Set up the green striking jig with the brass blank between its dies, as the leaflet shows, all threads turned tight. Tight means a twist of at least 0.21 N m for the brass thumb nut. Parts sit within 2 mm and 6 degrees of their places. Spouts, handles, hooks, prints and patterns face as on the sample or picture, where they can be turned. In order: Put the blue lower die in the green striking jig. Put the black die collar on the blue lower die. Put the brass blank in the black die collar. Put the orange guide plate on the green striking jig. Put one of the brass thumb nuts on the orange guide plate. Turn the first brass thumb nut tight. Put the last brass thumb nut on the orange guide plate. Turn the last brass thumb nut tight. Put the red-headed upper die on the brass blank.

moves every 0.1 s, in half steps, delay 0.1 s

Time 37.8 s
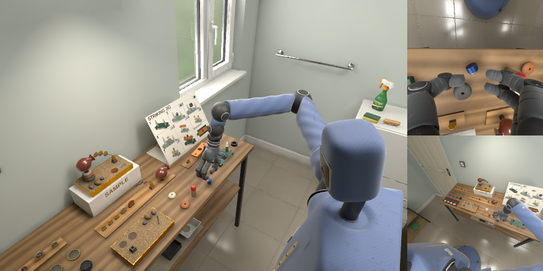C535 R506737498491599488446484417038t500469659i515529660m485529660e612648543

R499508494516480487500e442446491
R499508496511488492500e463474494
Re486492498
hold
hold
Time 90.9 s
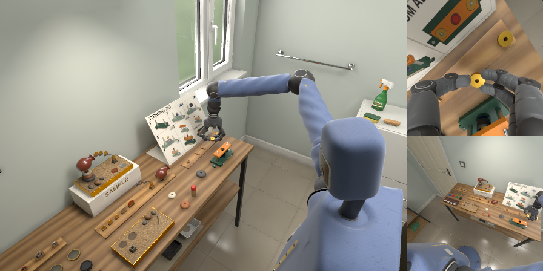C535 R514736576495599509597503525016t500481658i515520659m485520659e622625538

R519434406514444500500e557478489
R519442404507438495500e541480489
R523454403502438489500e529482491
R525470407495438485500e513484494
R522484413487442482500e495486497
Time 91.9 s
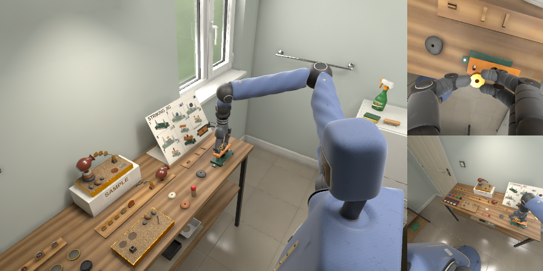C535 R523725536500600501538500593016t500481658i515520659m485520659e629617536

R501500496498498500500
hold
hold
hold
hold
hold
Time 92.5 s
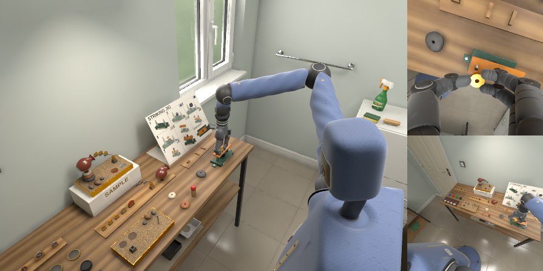C535 R523726535500600499536501593016t500481658i515520659m485520659e629618536

R496496499
R492498499500500502500
R484498501
R480498501498500502500
R484502501498500502500
R494508499
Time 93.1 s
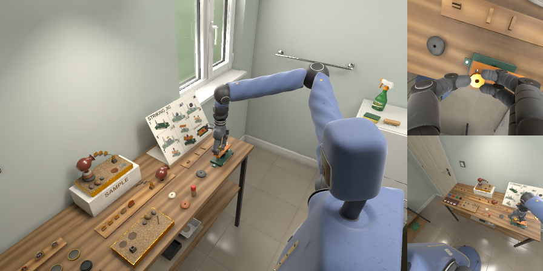C535 R519726536498600499536502593016t500481658i515520659m485520659e626618536

R500510498500500502500
R500512498
R500510498
R500508498
hold
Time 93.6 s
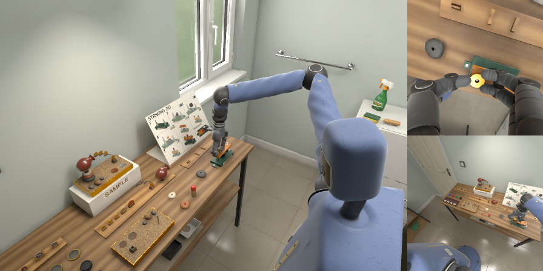C535 R519730536498600498536502593016t500481658i515519659m485520659e626620537

hold
hold
R500498498500524500500
R498498498500550500500e498502500
R498498498500572500500
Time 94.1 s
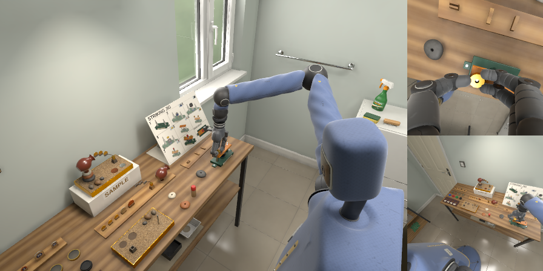C535 R519730536497600499548502588016t500481658i515519659m485520659e626620537

R498498500500586500500
R498498500500594498500e492510503
R498498500500596498500
R498498500502596498500
R500498502500594498500e492508503
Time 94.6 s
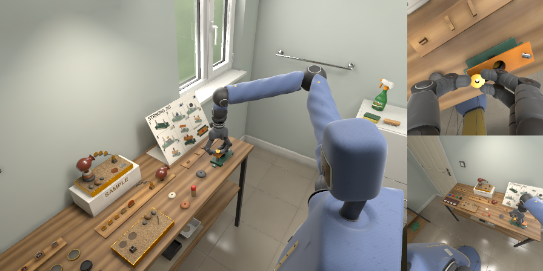C535 R518730537498600501597502525016t500481658i515519659m485520659e625622537

R500498502500594500500
R500498502500596500500
R502498502500598500500e494510503
R502498502500600498500
R502498500498600500500
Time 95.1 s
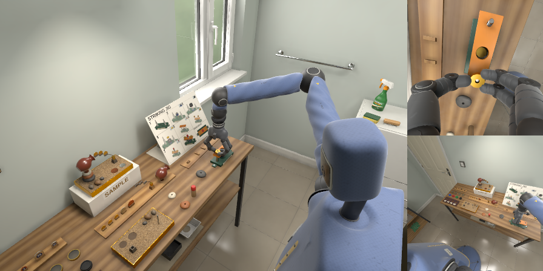C535 R519730538500600501579501439016t500481658i515519660m485520660e624624538

R502498500498598500500e503514504
R504498499500596500500
R502498500500594500500e500510502
R504498497500596500500
R504498497500596500500
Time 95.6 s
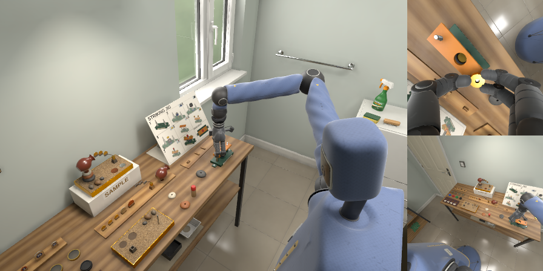C535 R519731538500600500501500400016t500481658i515520660m485520660e626627539

R502498498500596500500e500508502
R504498497500594500500
R501498496500594500500
R501498496500596500500e500508502
R501498496500594500500
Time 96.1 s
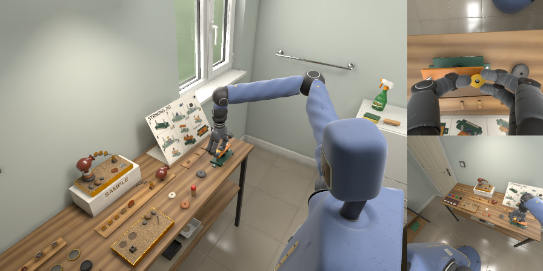C535 R520731538500600500422500437016t500481658i515520660m485520659e626629539

R501498496500594500500
R501498496500594500500e500510502
R499498494500594500500i500490495m500491496
R499498494500594500500
R499498496500594500500e502506502
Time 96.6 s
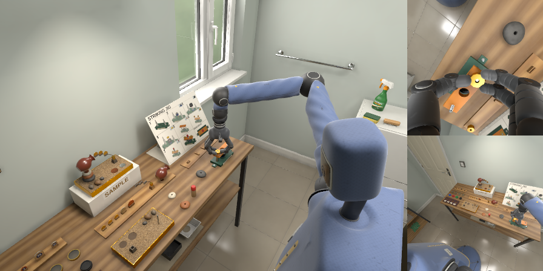C535 R520731537500600500402500521016t500481658i515519659m485520659e627631540

R499498496500582500500e499482496
R499498496500564500500e494460491
R499498496500538500500e494466491
R500498498500516500500
hold
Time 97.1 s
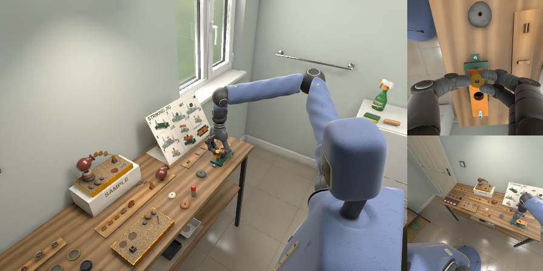C535 R520731537500600500430500571016t500481658i515519659m485520659e626624538

hold
Rt500506497i500495498m500495498
R500498498500496500500t500501500i500499500m500499500
R500498498500490500500t500499500i500501500m500501500
R500498498500480500500t500498500i500502500m500503500
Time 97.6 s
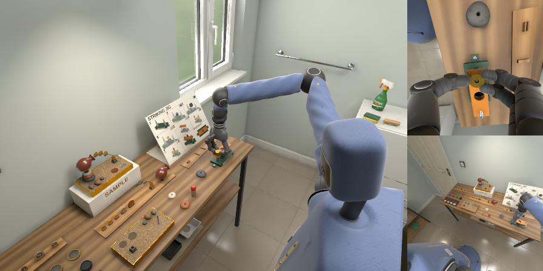C535 R520731537500600500428500570018t500479658i515520660m485520660e626624538

R502498498500464500500t500497500i500504500m500504500
R500498498502448500500t500496500i500504500m500504500e498498500
R500496500502428500500i500504500m500504500
R500494500500412500500t500498500i500502500m500502500e500492498
R500496500500406500500
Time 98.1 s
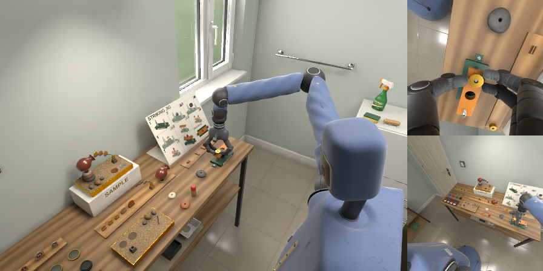C535 R520731537500600500402500521028t500475658i515525660m485525660e625623538

R498496498500404500500t500499500e495488497
R500498498500404500500
R500496498500404500500
R500496500500404500500t500499500e498494498
R500496500500404500500t500499501
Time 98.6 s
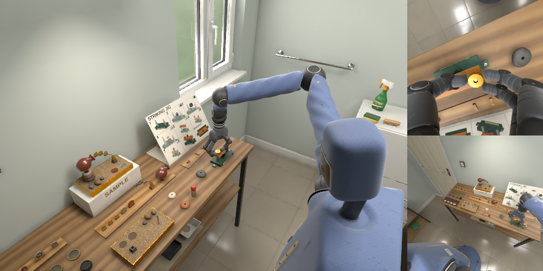C535 R520731538500600500423500436029t500474658i515525660m485525660e625620537

R500496498500404500500e495490497
R499498496500404500500
R499496496500404500500e495490497
R500496498500404500500
R500496498502404500500e495488497
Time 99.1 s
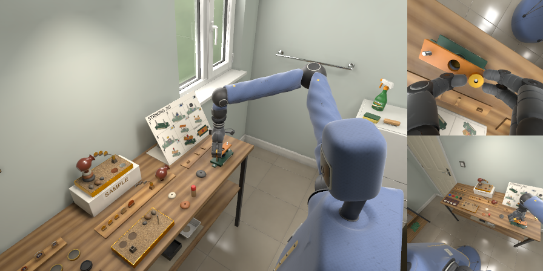C535 R519731538500600500503500400029t500473659i515525660m485525660e624617536

R499498496500404500500
R499496496500404500500
R500498498500404500500e495490497
R499496496500406500500
R499494496500406500500e495488497
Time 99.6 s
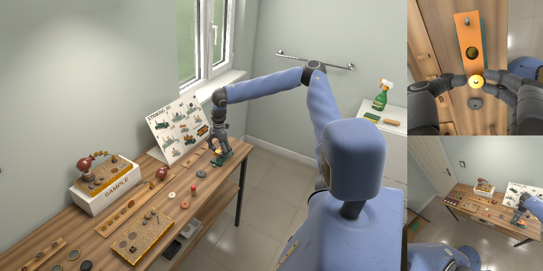C535 R519731538500600500580500440029t500473659i515525660m485525660e623613535

R501498496500404500500
R499498496500404500500e497490496
R501498496500404500500
R501498496500404500500e495486495
R501498496500406500500t500505500i500496501m500496501
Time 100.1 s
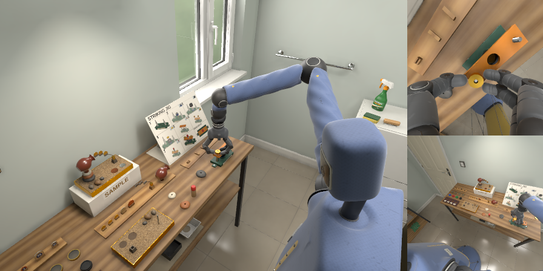C535 R519731537501600500596499527029t500473659i515525660m485525660e621609533

R499498496500422500500e505516507
R500498498500440502500t500505500i500495500m500495500e510540515
R502498500500468500500t500503500i500495500m500495500
R502496498500492500500t500500499i500498499m500498499e503522508
R499496496500522500500t500505496i500496497m500495497e506530511
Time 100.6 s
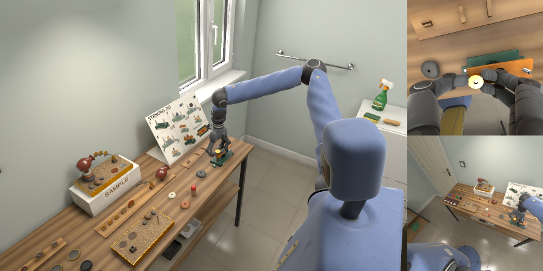C535 R519731537500600500575500566020t500477659i515519660m485520661e622613535

R502498498500548500500t500510494i500493496m500491495
R500496498500572500500t500511494i500492496m500491495
R500496498500590500500t500509495i500494497m500493496e503512504
R502496498500598500500t500509495i500493497m500492496
R502494498502598500500
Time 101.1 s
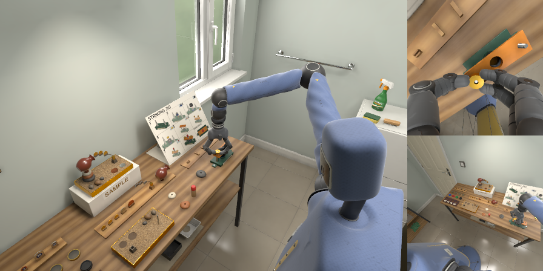C535 R519731537500600500600500503016t500479657i515518658m485518659e623618536

R502496498502596500500t500512495i500491497m500490497e503516506
R502496498500594500500e500504502
R502494498500590500500e502498500
R502496498502592500500
R502498498502596500500t500509495i500493497m500492496e503512504
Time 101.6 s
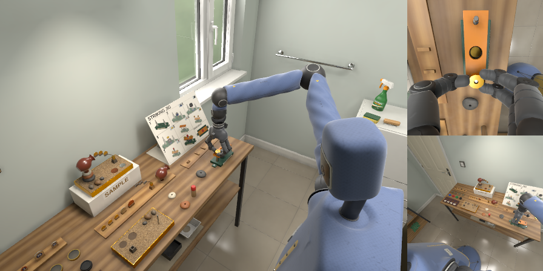C535 R519731538500600500566500425016t500479658i515517659m485518660e624620537

R502496498500598500500t500508496i500494497m500493496
R500496498500598500500t500507497i500495498m500494497e503512504
R500498498500596500500
R499496496502596500500t500506497e503510504
R499496496502594500500
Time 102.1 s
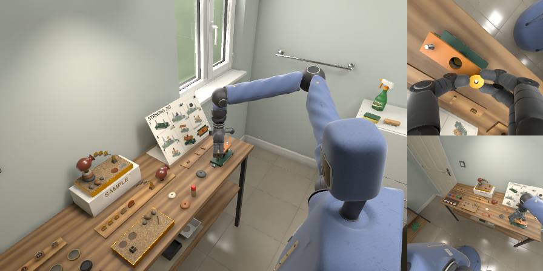C535 R520731538500600500481500402017t500479658i515518660m485519660e625622537

R500498498500594500500e503512504
R500498498500594500500t500507497
R500496498502594500500
R500496498502594500500t500508496e503512504
R500498498500594500500
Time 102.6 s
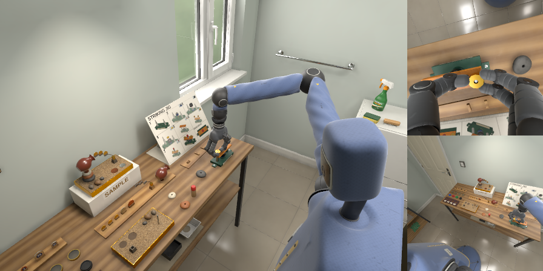C535 R520731537500600500412500452017t500479658i515518660m485518660e625625538

R500498498500594500500e502506502
R498496498500594500500
R498496498500594500500
R498498498500594500500e501514504
R498496498502588500500e498498500
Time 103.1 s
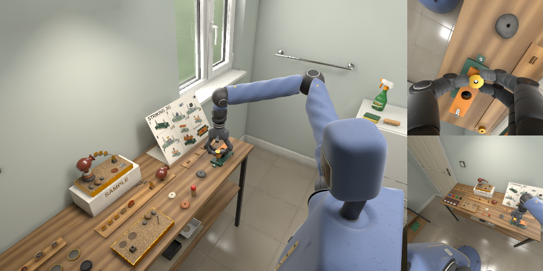C535 R520732537500600500408500538017t500479658i515517659m485518660e625627539

R500496498502574500500e497478494
R500496498500554500500
R500496500500526500500
hold
R500496500500500500500
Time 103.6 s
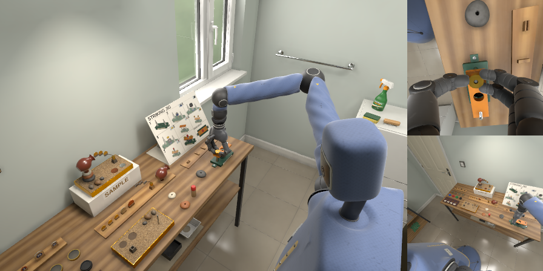C535 R520731537500600500430500572017t500479658i515517660m485518660e625625538

hold
Rt500505498i500497499m500496499
Rt500501500i500499500m500499500
R500496500500494500500t500499500i500501500m500501500
R500498500500488500500t500498500i500503500m500503500
R502498498500476500500t500497499i500504499m500504499
R502496498500460500500t500495500i500507500m500506500e498494498
R502494498500442500500t500496500
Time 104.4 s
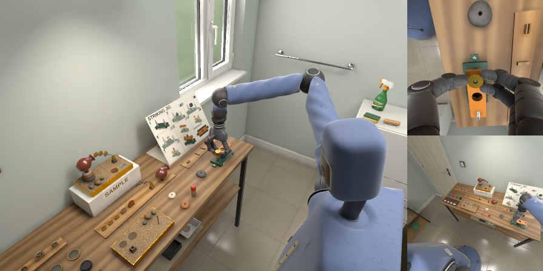C535 R520731537500600500421500562023t500475658i515521659m485521660e625624538

R500494498500422500500t500498500
R500494500500410500500e500494498
R500496500500406500500t500501500
R502496498500404500500e500492498
R502498498500404500500
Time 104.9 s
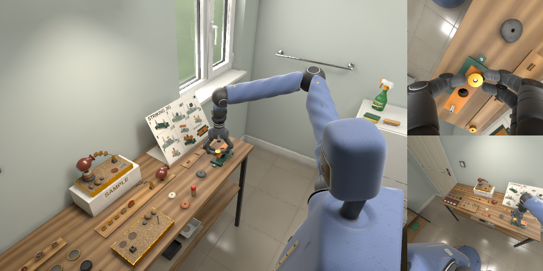C535 R520731538500600500401500489030t500472658i515525660m485525660e625621537

R500496498500404500500e498492498
R500496498500406500500
R500496498500404500500e497490496
R500498498500404500500
R500496498500404500500e495490497
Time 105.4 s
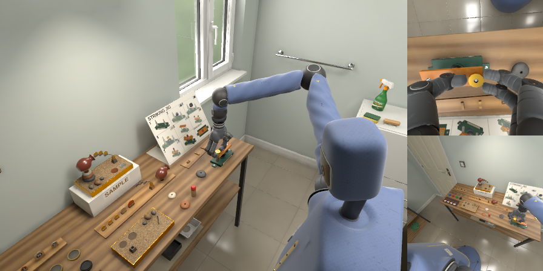C535 R520731538500600500447500415030t500473658i515525660m485525660e624619536

R500496498500406500500
R499496496500404500500
R499498496500404500500e493490497
R500496498500406500500
R500496498500406500500
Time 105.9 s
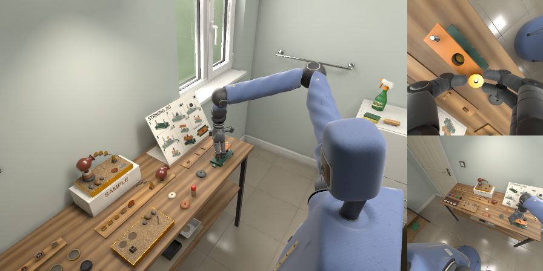C535 R519731538500600500533500406030t500473658i515525660m485525660e623615535

R499496496500404502500e497490496
R499496496500404502500
R499496496500404500500
R499498496500404500500e493488495
R499498496500404500500
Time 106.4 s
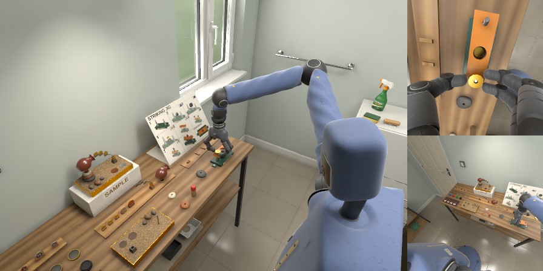C535 R519731538500600500595500468030t500473658i515525660m485525660e622611534

R501496496500406500500
R501498496500404500500e495490497
R502500498500412500500t500505500i500495500m500495500
R499498496500426500500e506522509
R502496498500448500500i500495500m500495500e513542516
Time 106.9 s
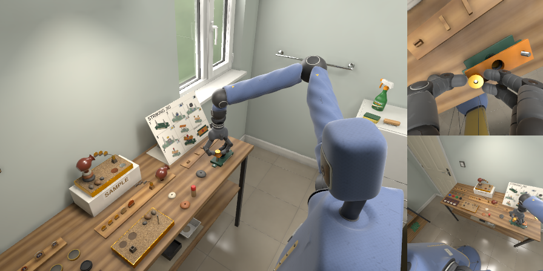C535 R519731537500600500586500551026t500475659i515523660m485523660e621610533

R502498500500474502500t500498500i500495500m500495500
R502498498500502500500t500502498i500498499m500498499e505520507
R499496496500530500500t500508496i500495497m500495497e501524508
R499498496500556500500t500513493i500493495m500492495
R500496498502578500500t500510495i500494496m500493496
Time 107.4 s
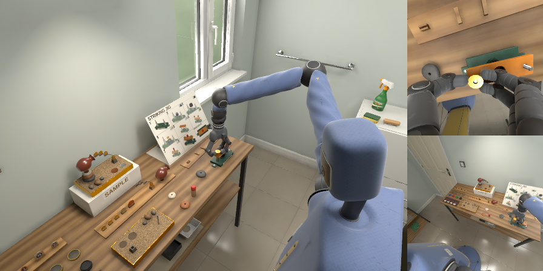C535 R519732537500600500585500552018t500478658i515518659m485519659e623616536

R500496500502592500500t500509495i500493497m500492496e499510504
R502494498500596500500
R502494498500598500500t500511495i500491497m500490496
R502496498500596500500t500512495e503518506
R502496498500592500500e500506502
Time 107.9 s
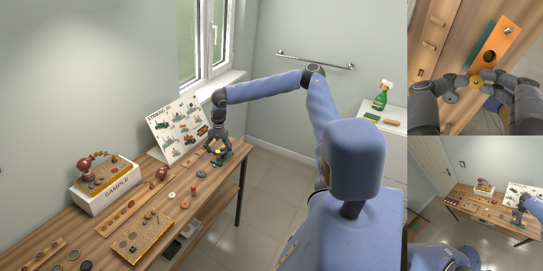C535 R519732538500600500595500469016t500479657i515518659m485518659e624620537

R502496498502590500500e502498500
R502496498502592500500
R502496498500598500500t500510495e503512504
R502496498500598500500
R500496498500596500500t500509496i500493497m500491497e503512504
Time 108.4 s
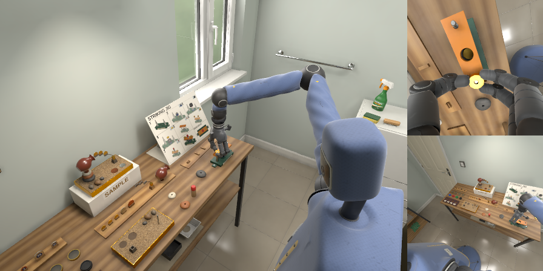C535 R519732538500600500536500407016t500479658i515518659m485519659e624621537

R500496498500598500500
R499496496502598500500e503512504
R500498498502598500500t500508496m500492496
R500496498500596500500i500494497e503512504
R500496498500596500500m500493497
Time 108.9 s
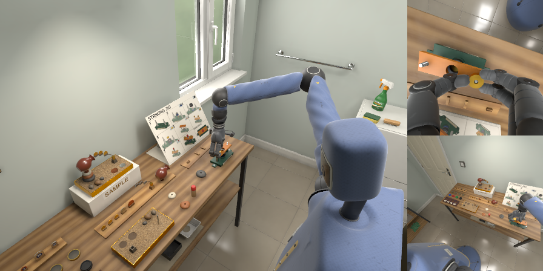C535 R520732538500600500448500415017t500479658i515518659m485518660e625624538

R500498498500598500500e503512504
R500498498500598500500
R498496498502596500500e498508502
R498496498502594500500
R498496498500594500500
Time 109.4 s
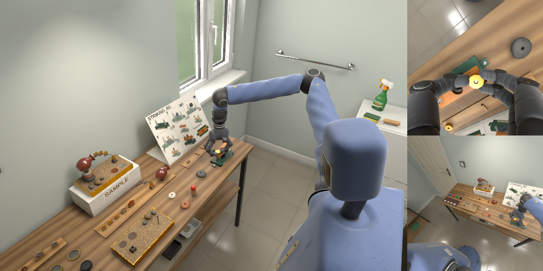C535 R520732537500600501401500488017t500479658i515518659m485518660e625626538

R498498498500594500500e503510504
R500498498500592500500
R498496498500580500500e497484496
R500496500500562500500e497478494
R500496498500536500500
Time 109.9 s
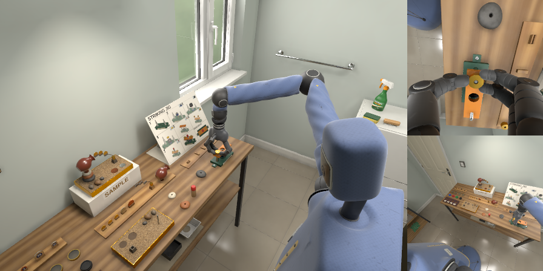C535 R520732537500600500423500563017t500478658i515517659m485518660e625624538

hold
R500496500500502500500
hold
Rt500507497i500495498m500494497
Rt500503499i500498499m500498499
